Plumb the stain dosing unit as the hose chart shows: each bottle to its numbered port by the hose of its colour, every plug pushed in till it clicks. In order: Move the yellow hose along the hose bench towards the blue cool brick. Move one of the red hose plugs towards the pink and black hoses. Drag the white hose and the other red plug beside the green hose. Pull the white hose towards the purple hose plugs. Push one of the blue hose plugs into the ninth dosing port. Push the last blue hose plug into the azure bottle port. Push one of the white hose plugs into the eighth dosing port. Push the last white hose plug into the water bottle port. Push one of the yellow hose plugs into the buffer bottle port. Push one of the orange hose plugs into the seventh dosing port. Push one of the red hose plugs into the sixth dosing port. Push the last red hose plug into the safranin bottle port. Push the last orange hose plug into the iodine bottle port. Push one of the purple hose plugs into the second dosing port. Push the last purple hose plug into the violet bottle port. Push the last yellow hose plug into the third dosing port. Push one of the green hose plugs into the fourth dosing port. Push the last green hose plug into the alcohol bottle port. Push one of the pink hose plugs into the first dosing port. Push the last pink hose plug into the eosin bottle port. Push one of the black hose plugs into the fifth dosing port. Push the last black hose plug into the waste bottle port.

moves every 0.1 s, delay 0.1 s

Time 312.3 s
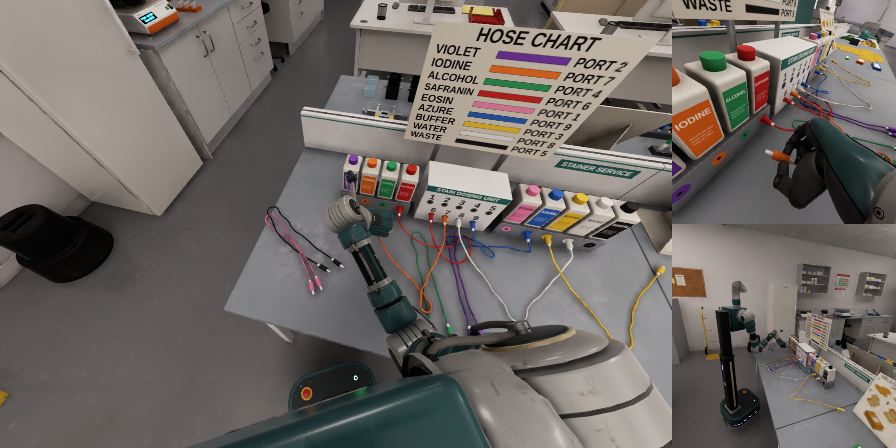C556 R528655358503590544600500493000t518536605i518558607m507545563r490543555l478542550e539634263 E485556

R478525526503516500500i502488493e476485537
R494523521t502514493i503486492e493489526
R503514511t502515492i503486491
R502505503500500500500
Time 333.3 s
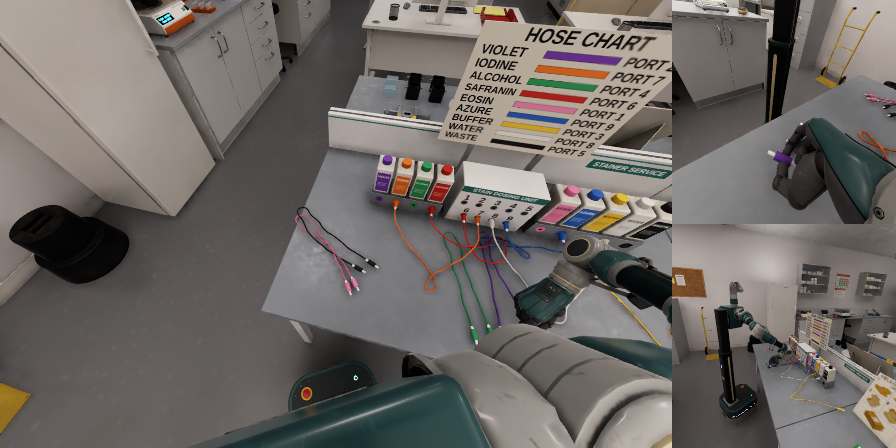C556 R621659277514589457404502471001t518535605i519558607m506544564r490541557l478541551e620569245 E485556

Rr500502499
hold
hold
hold
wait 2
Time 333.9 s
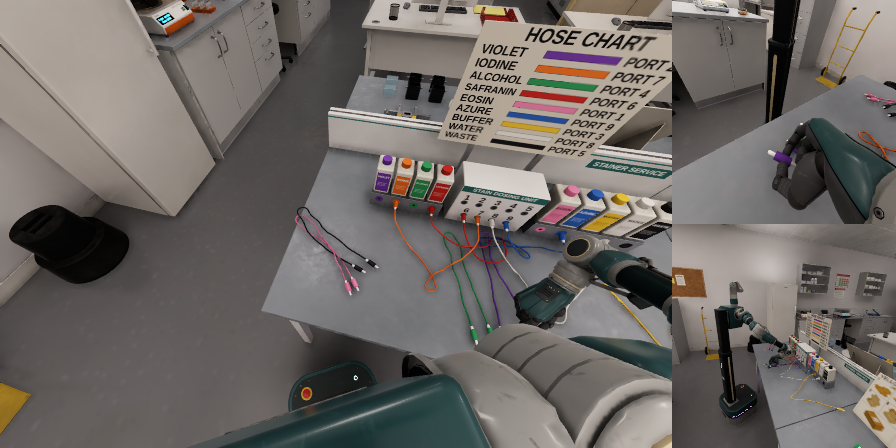C556 R621659277514589457404502471002t518534605i518558607m506545563r490543556l478542550e620569245 E485556

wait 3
R497494508500511500500
R496490517500522500500
R495488522500528500500
R495489522500530500500
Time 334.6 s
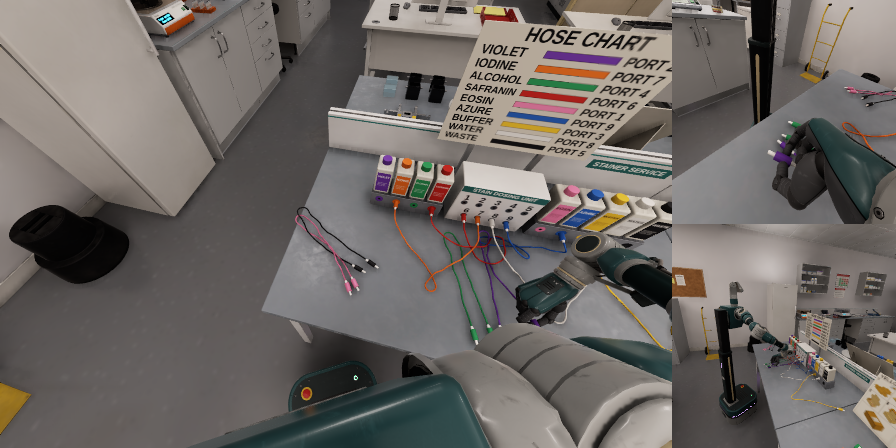C556 R620657281506589455401501490002t518534605i518558607m506545563r490543556l478542550e619570245 E485556

R495490521500531500500
R496492520500531500500e495514488
R496494519500531500500e494518486
R495496519500531500500
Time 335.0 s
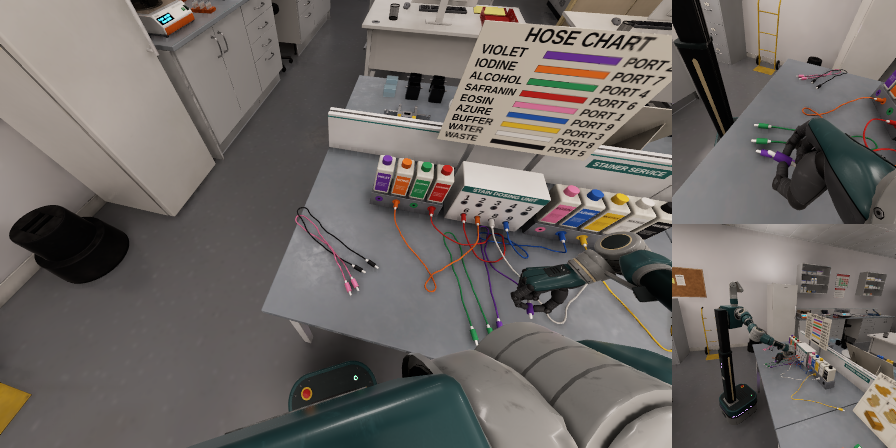C556 R618653290486589456405501533002t518534605i518558607m506545563r490543556l478542550e618574241 E485556

R495497518500531500500i501493496
R495497518500530500500t500505498i501494497e490519480
R496497517500531500500t500506497i501493496e489520478
R496497517500531500500
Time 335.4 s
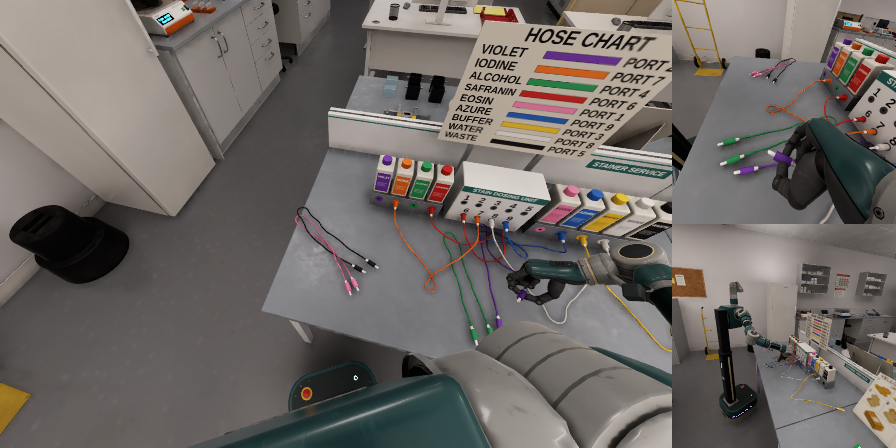C556 R615652298469589466428501569002t518534606i518558607m506545563r490543556l478542550e615581233 E485556

R496497516500531500500t501506498i501494497e488516477
R495497517501531500500e484520476
R495497518501531500500t501507497i501493496
R495497518501531500500
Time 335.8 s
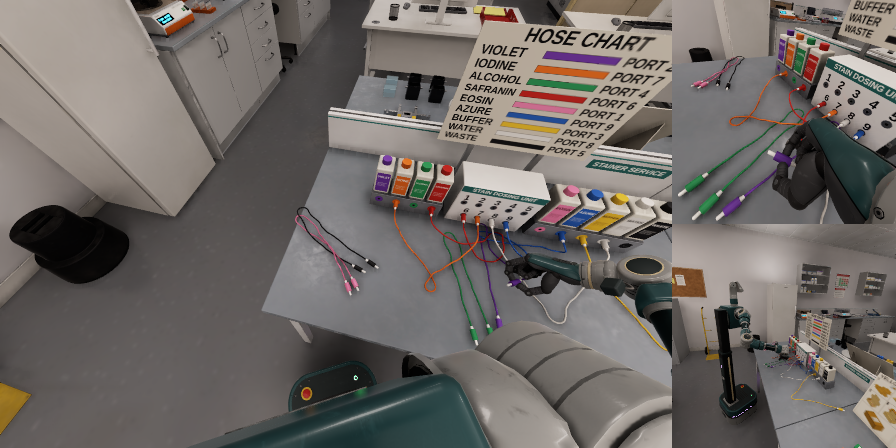C556 R614651306457589483465501593002t518534606i518558607m506545563r490543556l478542550e610588223 E485556

R495498517500530500500t501506497e483516480
R495498517500531500500t501508497i502492496e483517482
R494497518501531500500t501510496i502491495e485513484
R494497517501531500500t501511495i502489494e484514486
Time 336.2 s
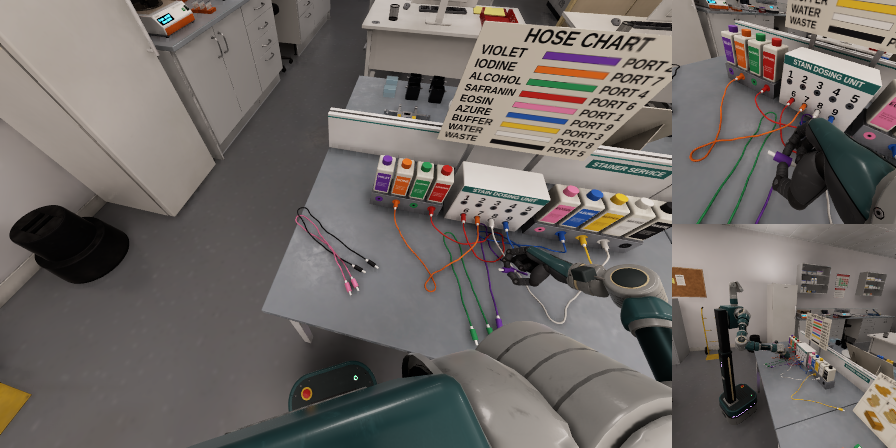C556 R612650314453588502507501600002t518534606i519558607m506545563r490543556l478542550e604594215 E485556

R494497517500531500500t502513494i502488493e484515490
R494498518500531500500t502514493i503487492e486515494
R494497519500531500500t502515492i503486491e484519499
R494498518501531500500t502516492i503485491e476530505
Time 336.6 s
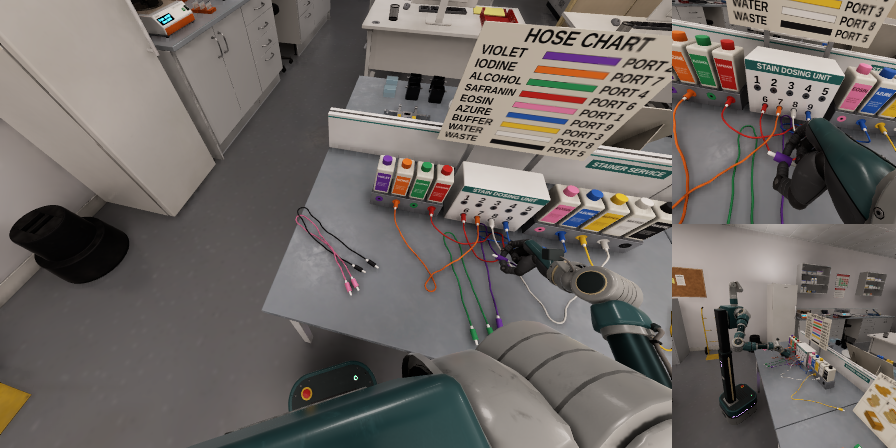C556 R611649322459589522548501588001t518535606i518557607m506545563r490543556l478542550e598599210 E485556

R494497519501531500500e468540513
R494497518500531500500
R494497519500531499500
R494497519500531499500
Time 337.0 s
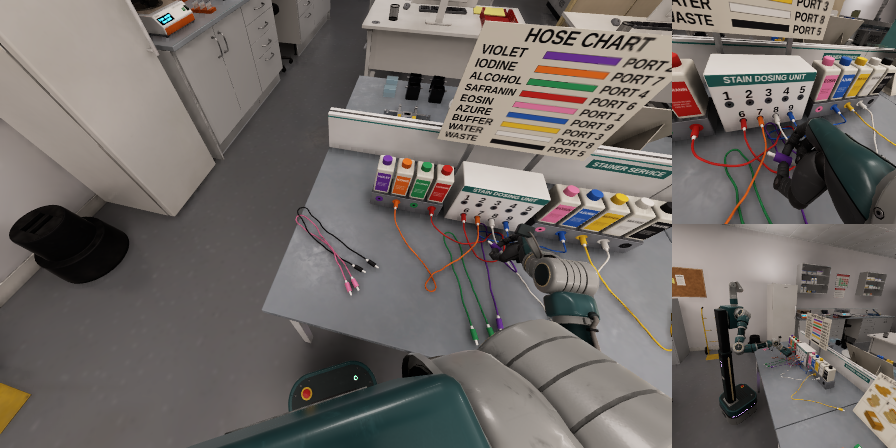C556 R609648330471588538581501559001t517535606i519558607m506545563r490543556l478542550e586613214 E485556

R494497520500532500500
R494497520500532500500
R493498522499531500500e465522552
R493498523499530499500e469516554
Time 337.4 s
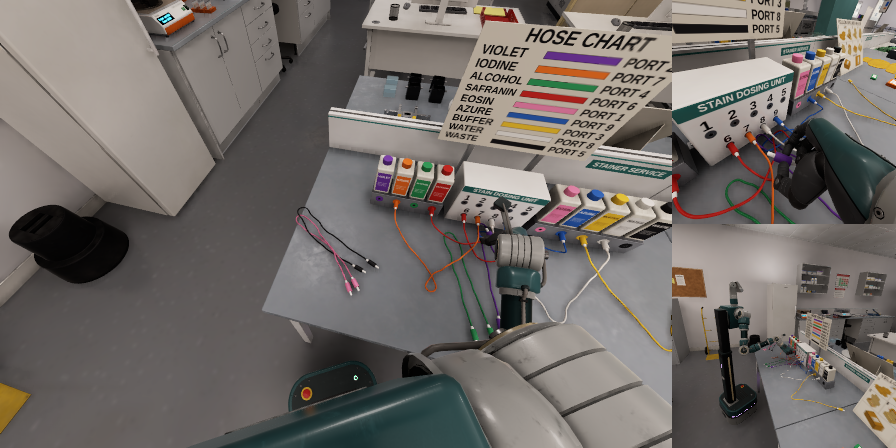C556 R608647338490588547598500519001t517535606i519558607m506545563r490543556l478542550e569628230 E485556

R494499525499529499500e473510556
R495502525499527500500
R499508525499518500500t503514493i502486491
R502514521t503512494i502487492m500501500
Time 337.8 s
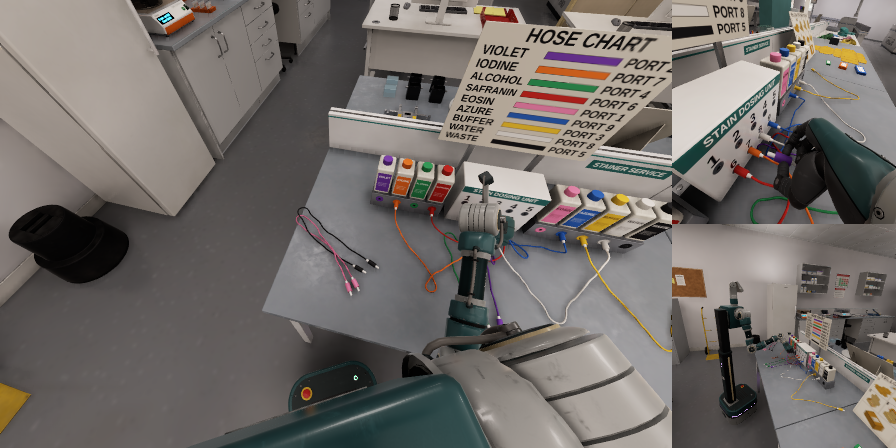C556 R607647348509588547598501480001t517535606i519558607m506545563r490543556l478542550e557633251 E485556

R503512511500502499500t503510495i501489493
Rt503508496i501491495
Rt502507497i501493496
R498499499
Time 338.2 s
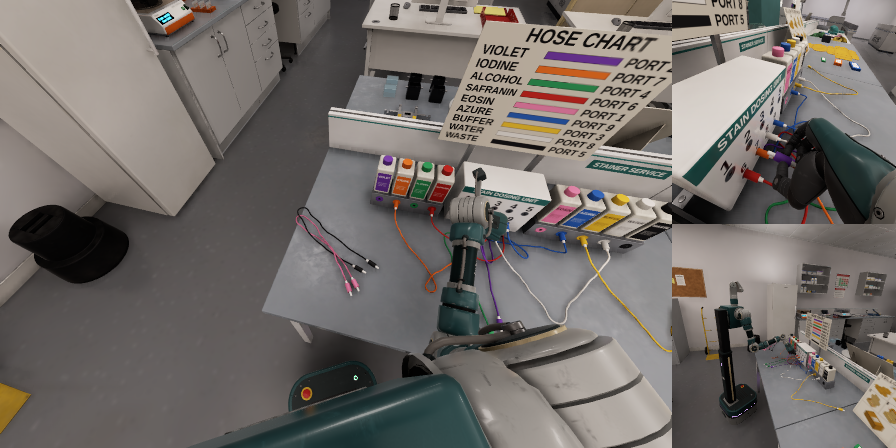C556 R608651352511588546597500477002t518535606i518557607m506545563r490543556l478542550e555633258 E485556

hold
hold
hold
R501499504500499500500
R503499509500498500500
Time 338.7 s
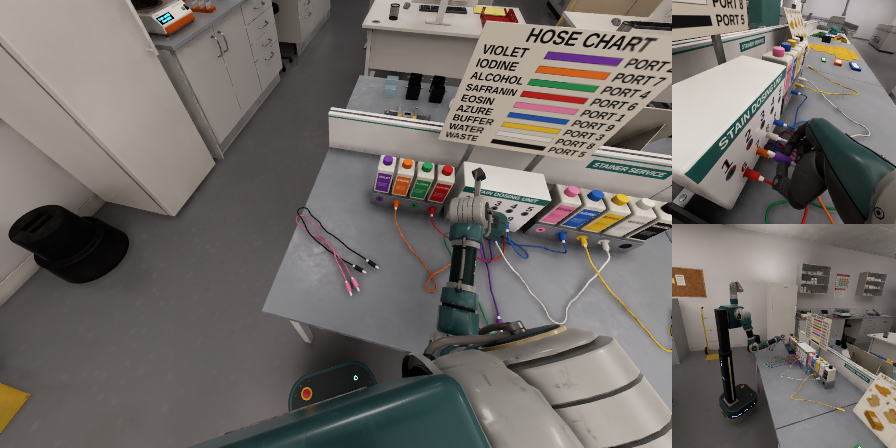C556 R608651352511588546597500477002t519534606i518558607m506545563r490543556l478542550e555633258 E485556

R503499513500498500500
R503500512501498500500
R502499509
R501499506
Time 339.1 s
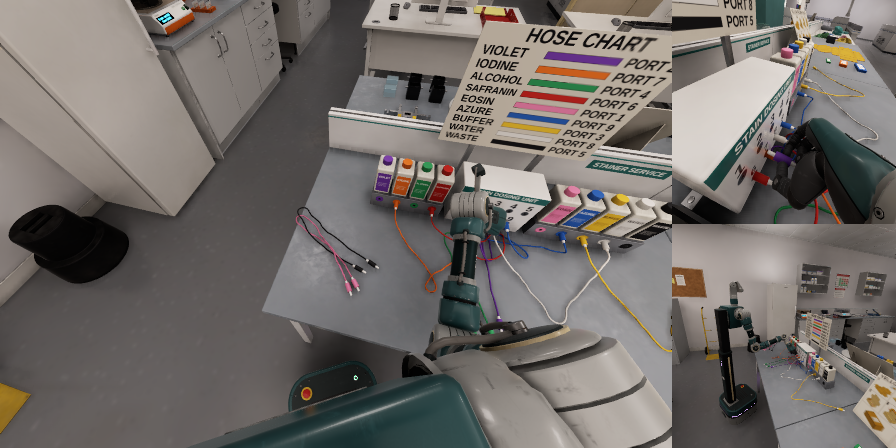C556 R609651357510588547598500479002t519534606i518558607m506545563r490543556l478542550e557632262 E485556

R501499505
R501499505
R501498505
R500498505
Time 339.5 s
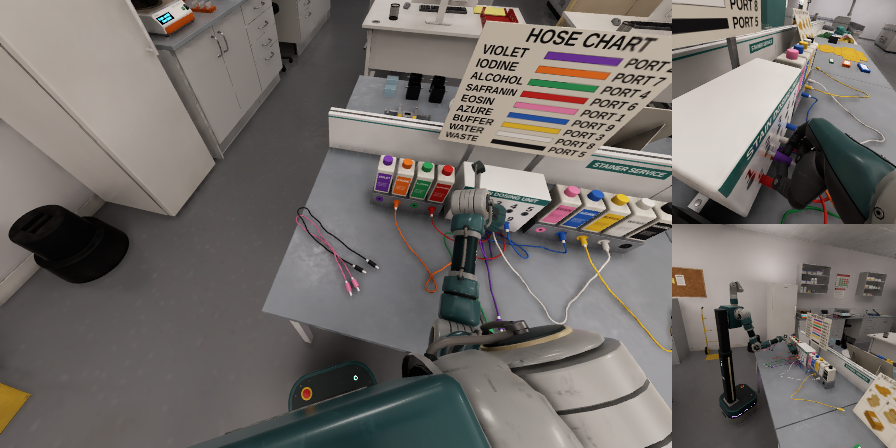C556 R610651360510588547598500480002t518534606i518558607m506545563r490543556l478542550e557631264 E485556

Rt502509496i502491495
Rt503511495i502489494
R500499503t503512494i502488493
Rt503514493i503486492
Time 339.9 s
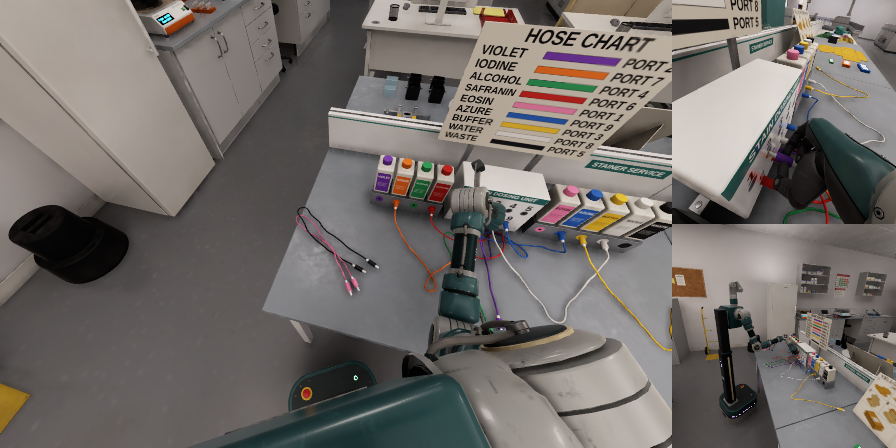C556 R611651361510588547598500479002t517535606i518558607m506545563r490543556l478542550e557631266 E485556

Rt503515493i503485491
Rt503516493
hold
Rt504515492i503484490
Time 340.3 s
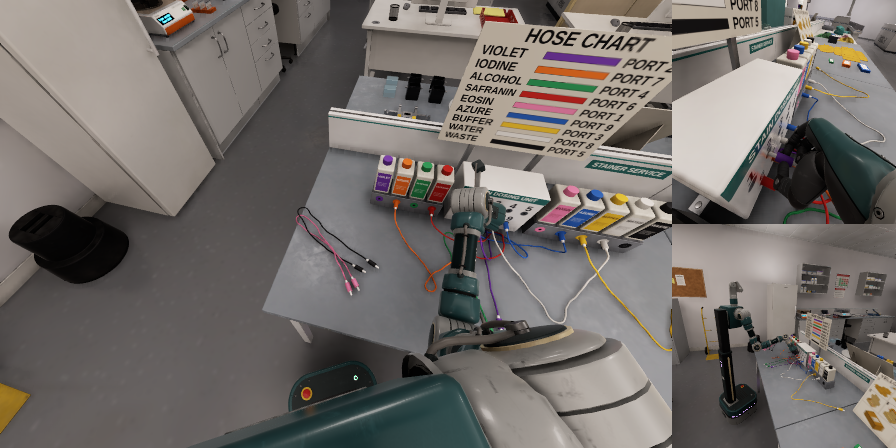C556 R611651361510588547598500479001t517535605i519558607m506545563r490543556l478542550e557631266 E485556

hold
R498498502
R497498496
R495498488e502502488
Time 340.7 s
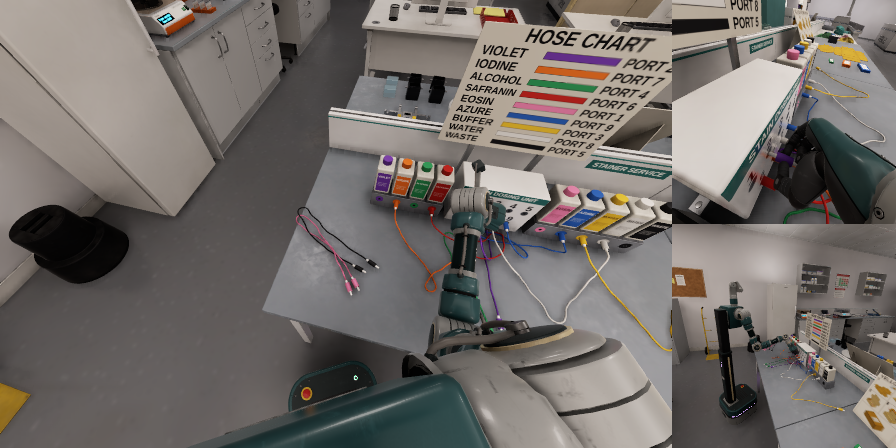C556 R611651361510588547598500479001t517536605i518558607m506545563r490543556l478542550e557631266 E485556

R494499481t503513494i503486492
R494499480t502509496i502490494m500500499
R496499486t501506498i501492496
hold
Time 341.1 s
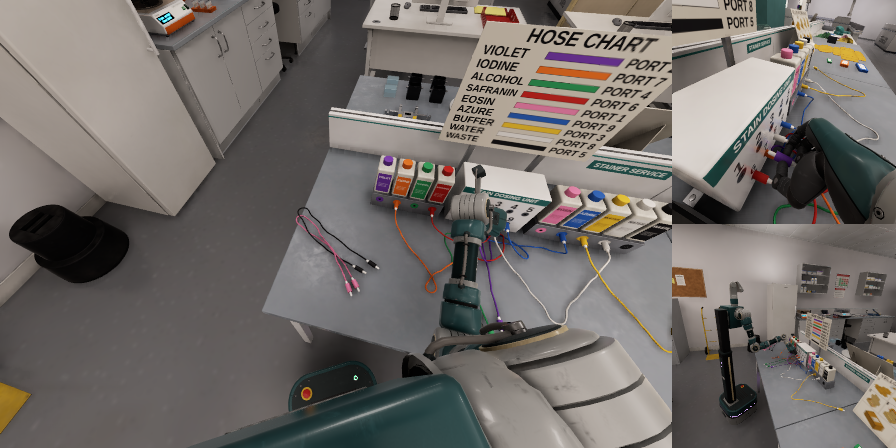C556 R609651355510588547598500480001t519535606i518558607m506546563r490543556l478542550e557632259 E485556

hold
Rm500500501
R500499499
hold
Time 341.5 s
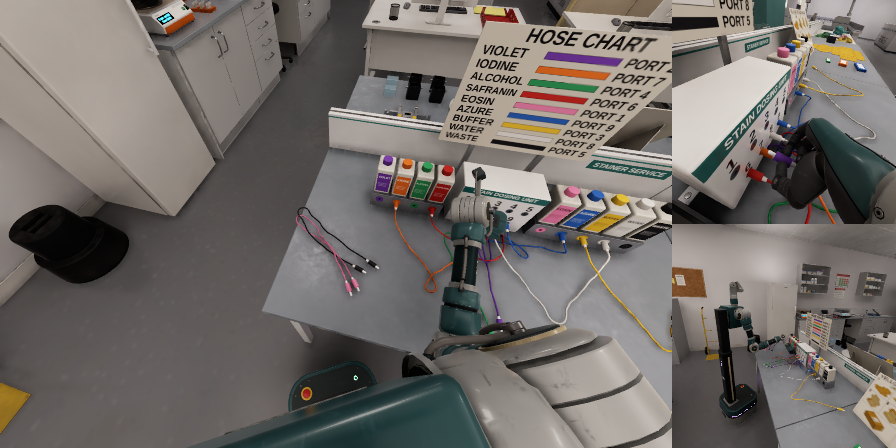C556 R608651354510588547598500480002t519534607i518558607m506545562r490543556l478542550e556632258 E485556

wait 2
R502500505
R504501510500499500500
R504500512
R503500509
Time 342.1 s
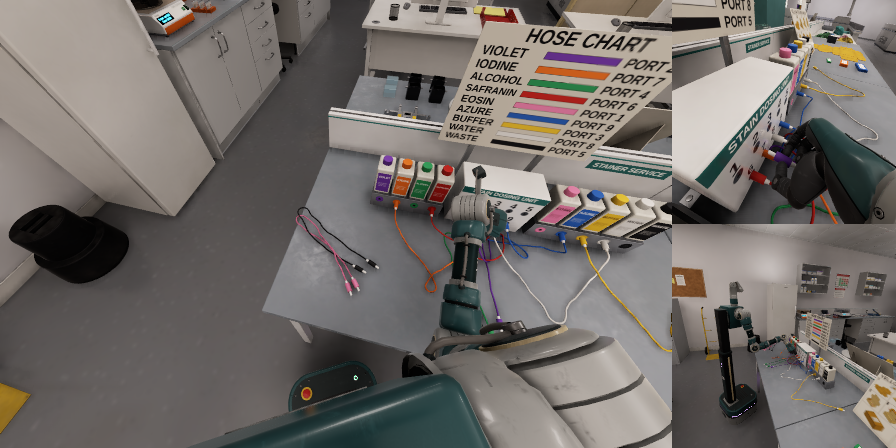C556 R610651356510588547598500480002t519534607i518558607m506545563r490543556l478542550e557632260 E485556

R502499507
R501499506
R501498505
R501498505
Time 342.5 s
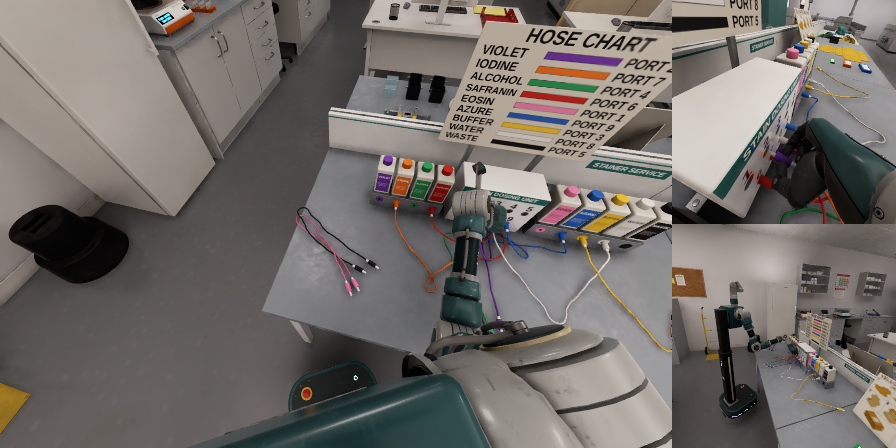C556 R611652360509588547598500480002t519534607i518558607m506545563r490543556l478542550e558631263 E485556

Rt501508496i502492495
Rt502510495i502490494
Rt502511494i502489493
Rt502513494i503487492
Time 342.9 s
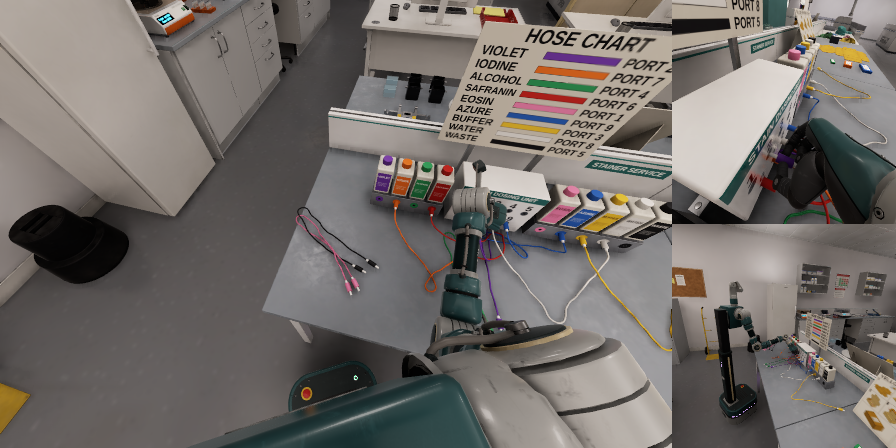C556 R611652361509588547598500480002t518535606i518558607m506545563r490543556l478542550e558631265 E485556

Rt502514493i503486491
Rt503516492i504484490
hold
hold
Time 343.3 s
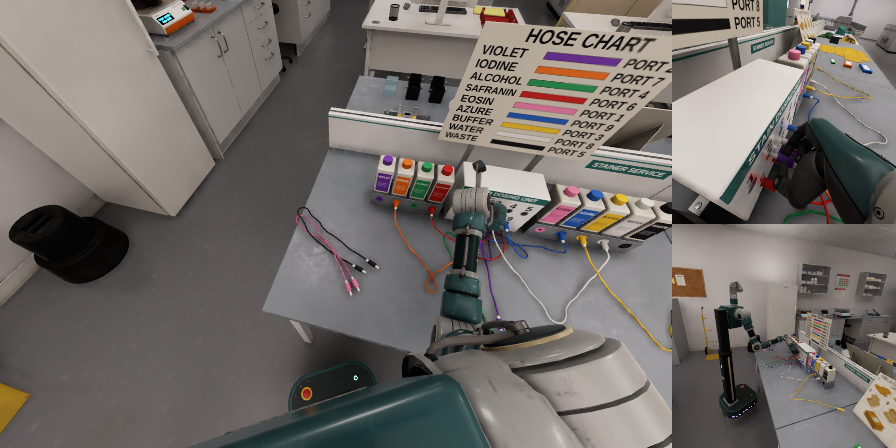C556 R611652361509588547598500480002t518535606i518558607m506545563r490543556l478542550e558631265 E485556

R497499494
R495498487
R493499480t502514493i503486491
R494497480t501509496i502490494m500500499
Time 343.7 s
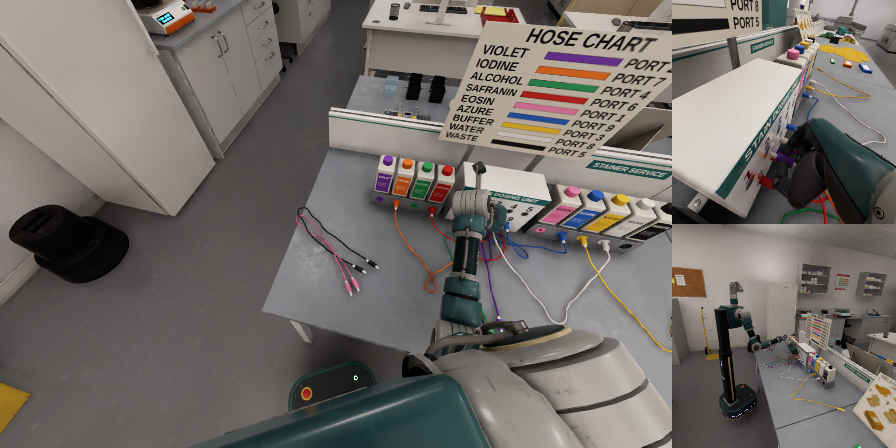C556 R610652359509588547598500481001t519535606i518557608m506545563r490543556l478542550e557631262 E485556

R496498486t500506497i501492495
hold
R499500499
Rm500500501
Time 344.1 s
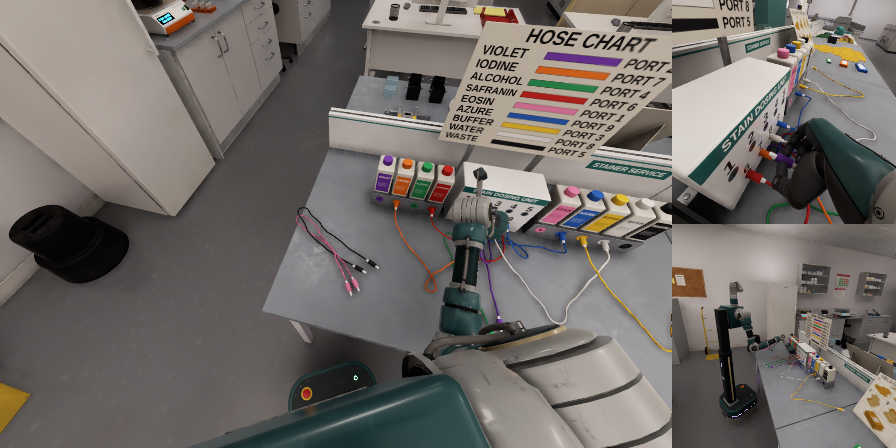C556 R609651354509588547598500480002t519534606i518557607m506545562r490543556l478542550e556632258 E485556

hold
hold
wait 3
R500500504500502499500e503498507
R501500509500505499500e502497514
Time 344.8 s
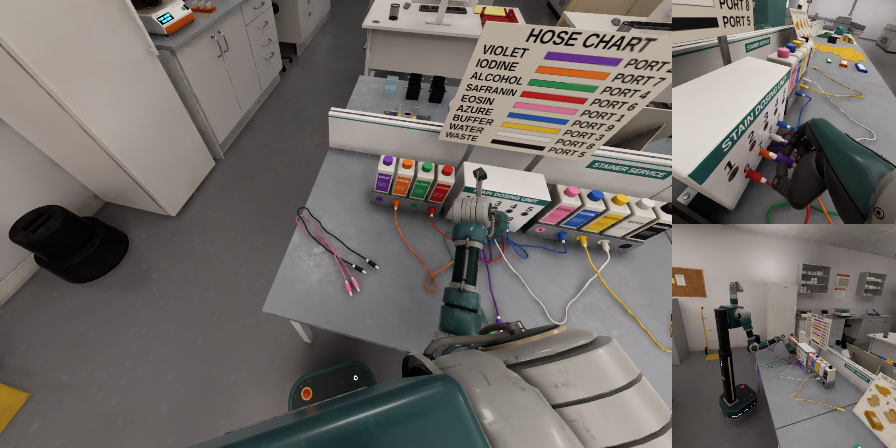C556 R609651354509588547598500480002t519534606i518557607m506545563r490543556l478542550e556632258 E485556

R502499511500506500500
R501499510500505500500
R501499508
R501500506
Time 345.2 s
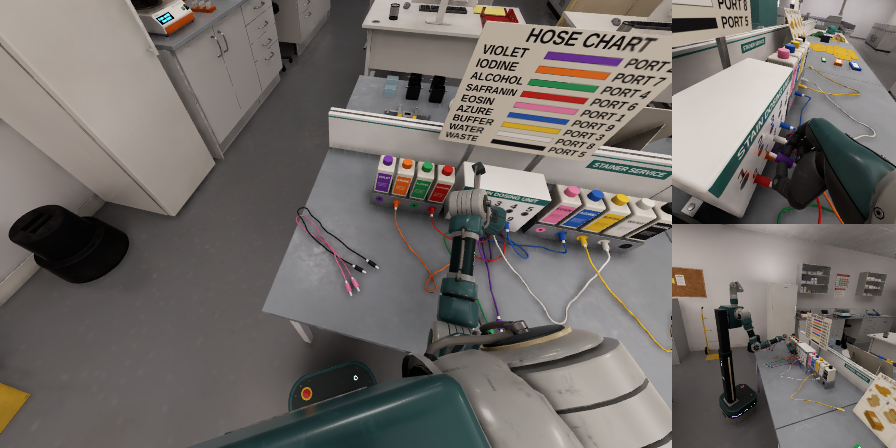C556 R610651358513588546597499474002t519534606i518557607m506545563r490543556l478542550e556631264 E485556

R501499505
R501499505
R501498505
R501499504
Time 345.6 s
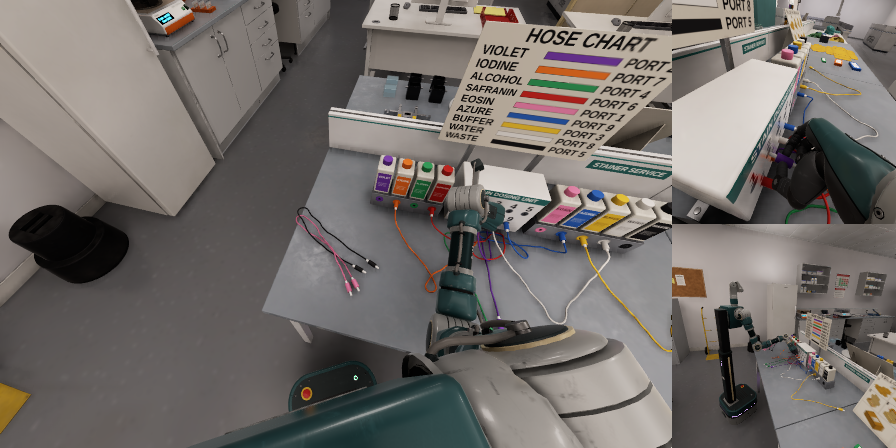C556 R610651361513588546596499473002t519534606i518557607m506545563r490543556l478542550e556630267 E485556

Rt501508497i502492495
Rt501510496i502490494
Rt502512495i503489493
Rt502513494i503487492
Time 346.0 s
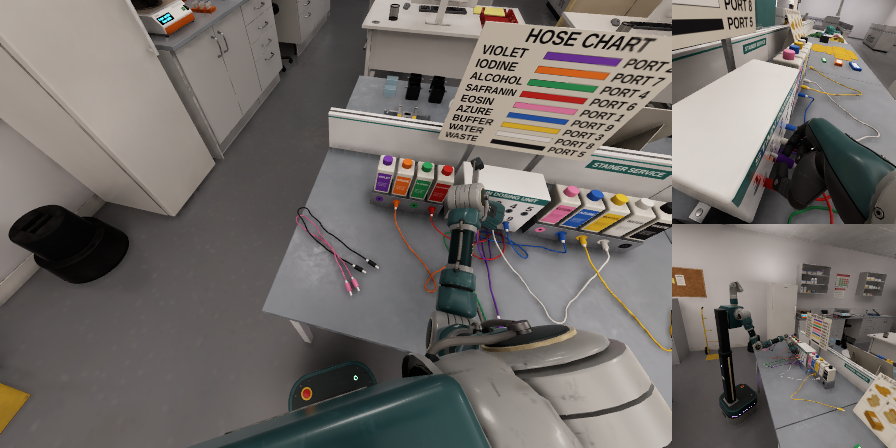C556 R611651362513588546596499473002t518534606i518557607m506545563r490543556l478542550e557630268 E485556

Rt502514493i501485490
Rt503515492i498483488
Ri502484489
hold
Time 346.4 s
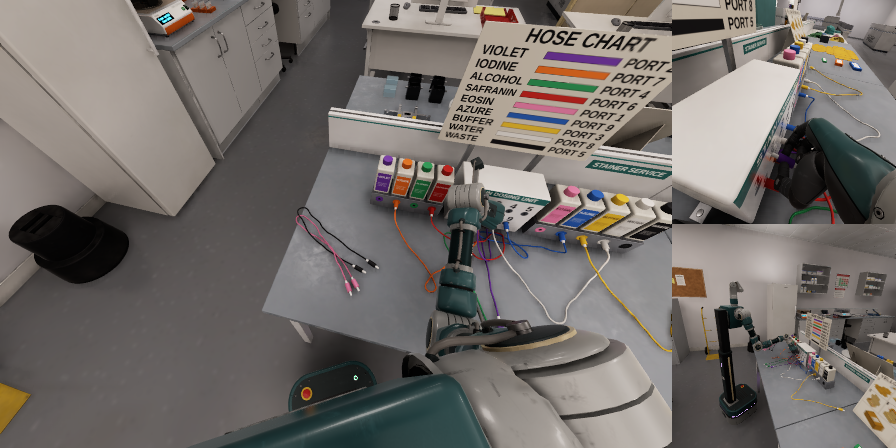C556 R611651362514588546596499473001t517535606i519557608m506546563r490543556l478542550e556630268 E485556

hold
R499495500500501500500t504518490i503481487
R499492500500502500500t505525485i505476481
R499492502501503500500t505525483i505476480
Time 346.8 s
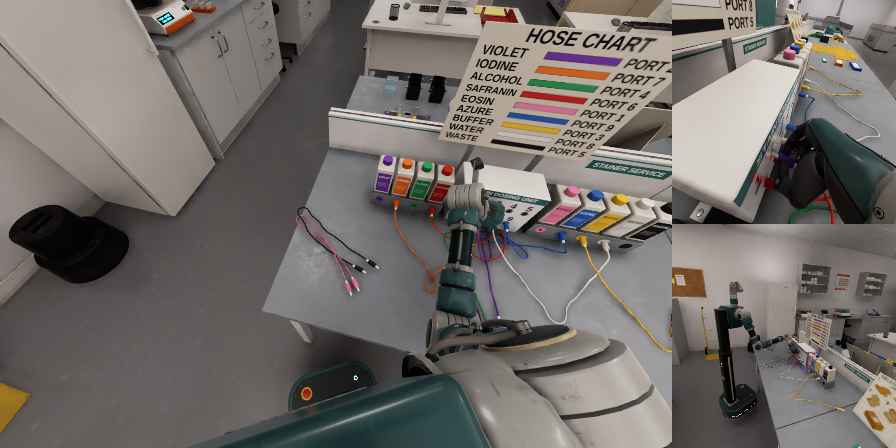C556 R611651362514588546596499473001t517535606i519557608m506546563r490543556l478542550e556630268 E485556

R499493503501504500500t506526482i506475479
R500494506501506499500
R500494508501507499500
R500494509501507499500
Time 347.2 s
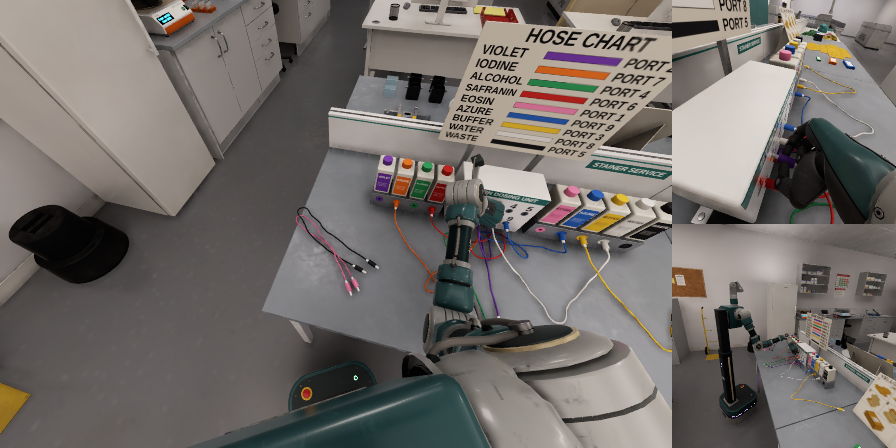C556 R610650362516588545594499467001t516536606i518558608m506546563r490543556l478542550e555630271 E485556

R501494509501506500500
R501494510501504500500
R501495510t506526481i506474479
R501496510501501499500
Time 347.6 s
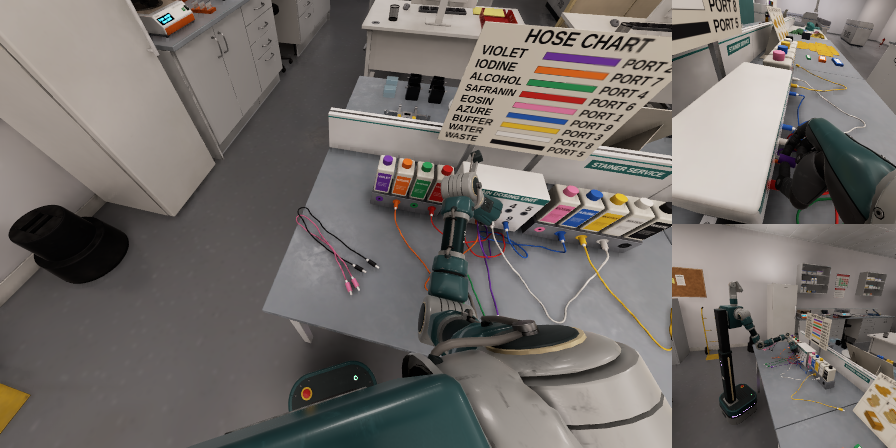C556 R611650364520588543591500459001t515536606i518558608m506546563r490543556l478542550e554628276 E485556

R502497509
R502497507
R503496506
R502497503
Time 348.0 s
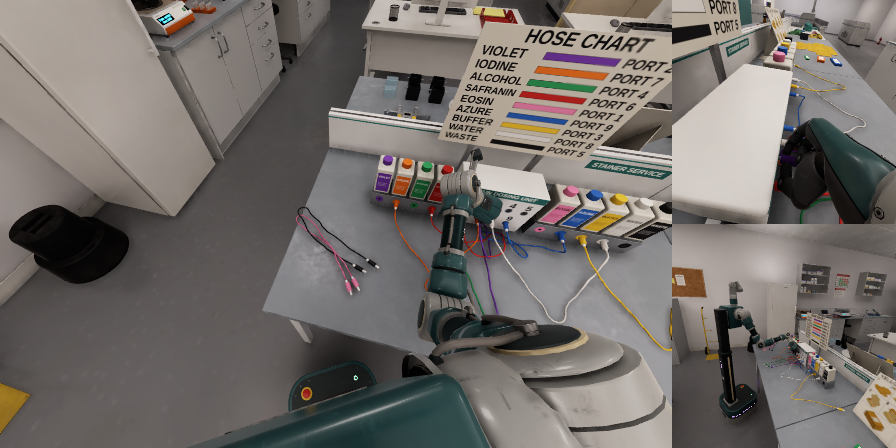C556 R611650365521588543591499458000t513537605i518559609m506546563r490543556l478542550e554628277 E485556

R502496501
R501497499503499499500
R500498497506499499500
R499498497505499499500
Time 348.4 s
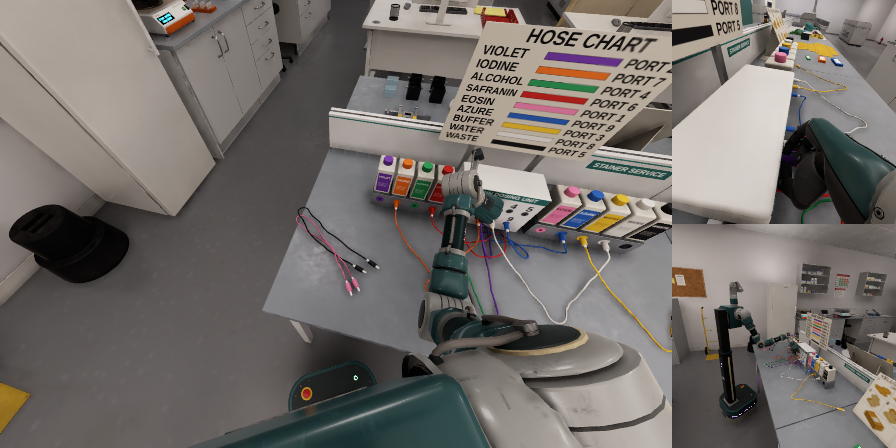C556 R612650365521587544591499459000t513537606i519558609m506546563r490543556l478542550e554628276 E485556

hold
Rt508527480i506473478
hold
R500497498
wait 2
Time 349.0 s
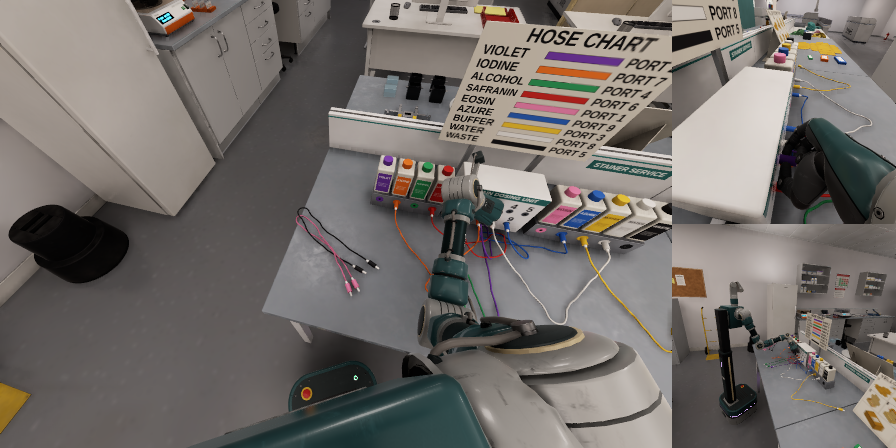C556 R611649364521585548591500460000t513537606i519558609m506546563r490543556l478542550e553629273 E485556

R500498498t508524483i506475481m500499501r500499501l500500501
Rt506513492i503486490m500499505r500498503l501498502
R499499498t504498499i500502497m500500507r500497508l501497505
R499499499t503492502i499508499m500499509r500499505l501498508
Rt504491502i499509499r500499503
R499498499t502492502i499507501m500499504r500500502
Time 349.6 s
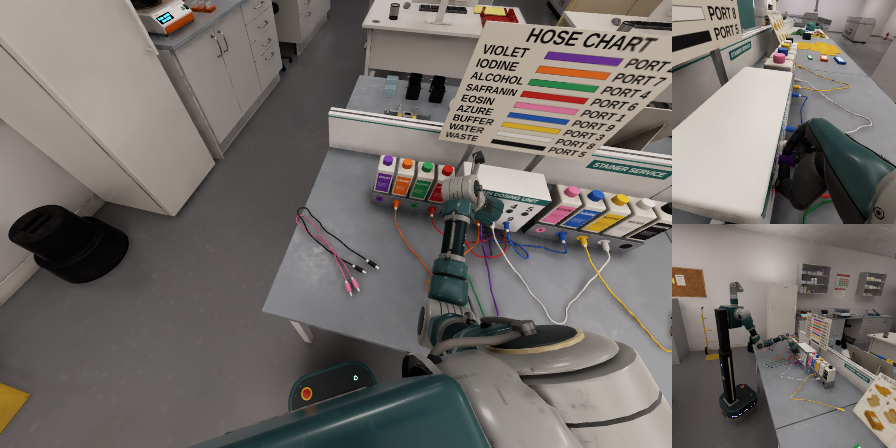C556 R611649364521585548591500459004t516533606i518561607m507544570r490540562l479539556e553629273 E485556

R498492496t502495500i500502501r500500502
R496484491t502497499r500500502
R493481477i500499500r500500502e501505484
R490483463t500502499r500500502e499509472
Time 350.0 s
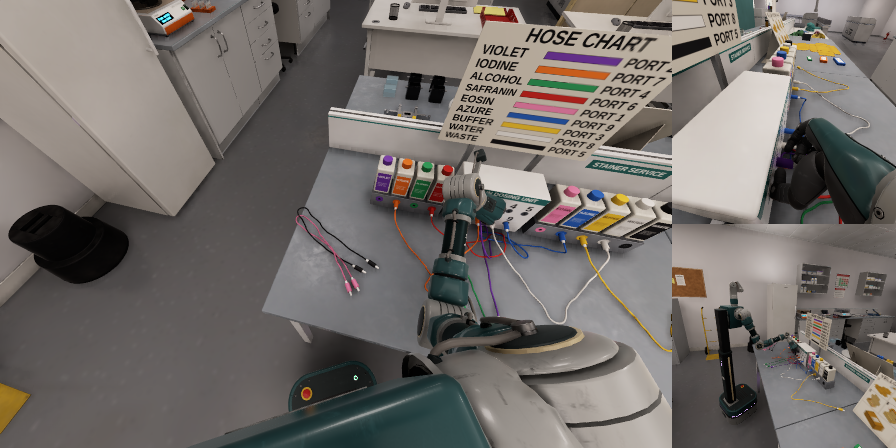C556 R611646363521585548591500459014t518526607i517567608m507543574r490540564l479539559e553629273 E485556

R488486451t499502500e505510459
R486488447t499502500e509509453
R488491452e512505455
R490493462e515501463
